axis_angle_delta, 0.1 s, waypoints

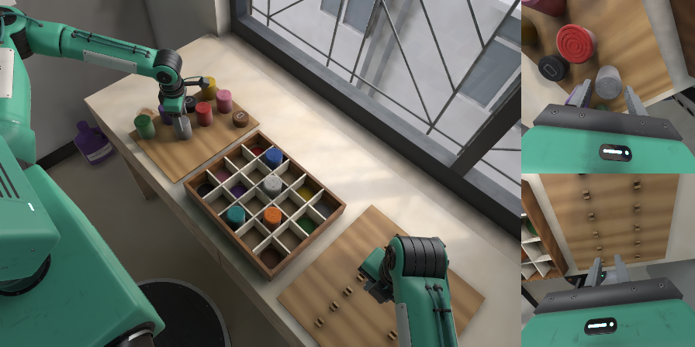R 503 -381 189, 0 0 -100, 1 -100 0, 25. L 522 357 87, 0 0 -100, -71 -71 0, 64. Base. Camera 191 -337 935, 38 38 -85, 73 -68 2

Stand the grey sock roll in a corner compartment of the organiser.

right position: 0.0 0.0 0.0; rotation: 0.21 -0.55 -0.81 0.6
left position: -0.1 0.0 -0.9; rotation: -0.76 0.26 -0.59 0.4
base: 0.0 0.0 0.0
